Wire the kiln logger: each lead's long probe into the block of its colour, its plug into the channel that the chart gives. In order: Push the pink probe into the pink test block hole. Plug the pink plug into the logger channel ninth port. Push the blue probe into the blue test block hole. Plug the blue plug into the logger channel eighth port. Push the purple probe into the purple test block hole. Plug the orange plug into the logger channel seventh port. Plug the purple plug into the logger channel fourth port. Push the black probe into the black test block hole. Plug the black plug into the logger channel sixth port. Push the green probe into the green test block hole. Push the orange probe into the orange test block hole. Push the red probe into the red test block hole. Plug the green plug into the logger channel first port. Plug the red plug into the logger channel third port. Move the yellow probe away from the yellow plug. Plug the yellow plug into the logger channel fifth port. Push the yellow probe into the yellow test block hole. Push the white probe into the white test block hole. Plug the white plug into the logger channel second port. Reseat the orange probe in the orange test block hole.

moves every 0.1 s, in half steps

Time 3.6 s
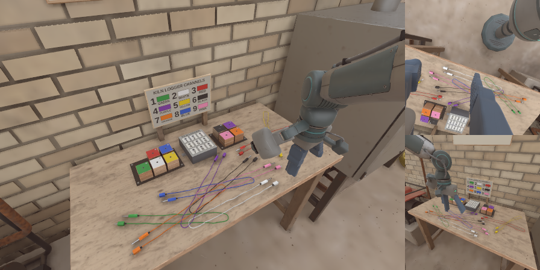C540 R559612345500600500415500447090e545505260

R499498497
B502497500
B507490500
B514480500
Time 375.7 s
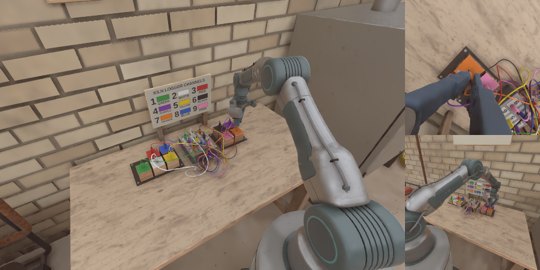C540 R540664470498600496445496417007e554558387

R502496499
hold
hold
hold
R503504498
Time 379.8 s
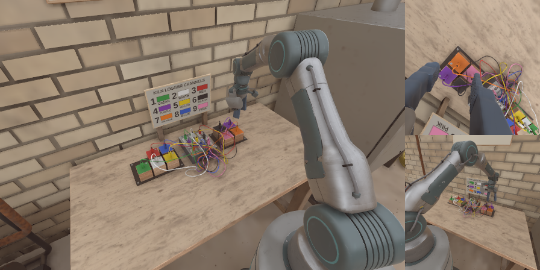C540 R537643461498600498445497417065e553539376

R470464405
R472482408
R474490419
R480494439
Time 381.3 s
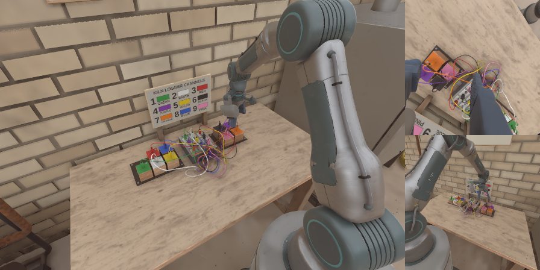C540 R529638436498600497445497417090e551523359

done
